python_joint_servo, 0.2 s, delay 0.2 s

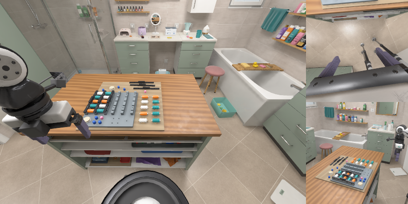R joints -115 108 56 127 55 104 158, 453 215 285, 0 0 -100, 0 -100 0, 110. Torso joints 644. Base. Camera 248 -14 590, 71 -11 -70, -16 -99 0
arm.servo_j([-2.007, 1.878, 0.985, 2.219, 0.959, 1.809, 2.761])
arm.gripper.move(0.110)
torso.move(0.644)
base.move(0.000, 0.000, 0.000)

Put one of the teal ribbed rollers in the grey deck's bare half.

arm.servo_j([-2.007, 1.878, 0.985, 2.219, 0.958, 1.810, 2.761])
base.move(0.087, 0.041, 0.000)
